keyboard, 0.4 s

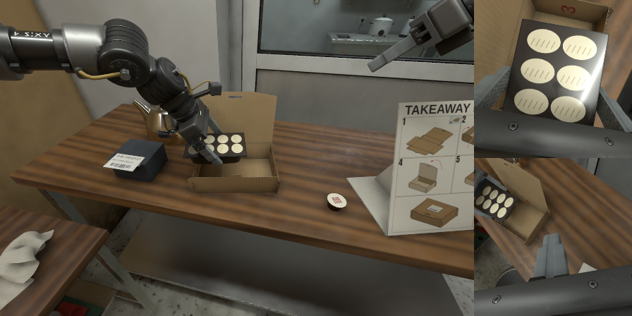R 269 105 413, -46 75 48, 72 0 69, 0. L -54 319 443, 49 86 15, 5 14 -99, 109. Base. Head 7 39. Camera 442, 0 63 77, 100 0 0

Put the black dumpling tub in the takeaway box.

L> d17 f6 w10 e2 x40
